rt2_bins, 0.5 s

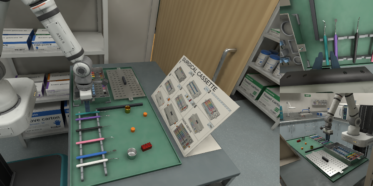R 428 -66 60, 0 0 -100, 0 -100 0, 21. Base. Camera 436 -720 640, 29 75 -60, 95 -29 10

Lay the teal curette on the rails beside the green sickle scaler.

0 128 128 103 128 128 128 205 128 128 128
